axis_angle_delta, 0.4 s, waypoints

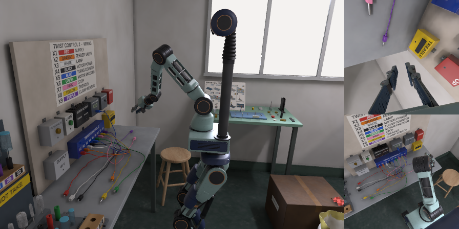R 525 -352 186, 64 -52 -57, 77 50 40, 27. Base. Camera 44 1430 744, 11 -95 -30, -99 -12 2

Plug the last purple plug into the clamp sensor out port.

position: 3.4 -0.1 -10.6; rotation: -0.24 0.69 -0.68 28.5
base: 0.0 0.0 0.0
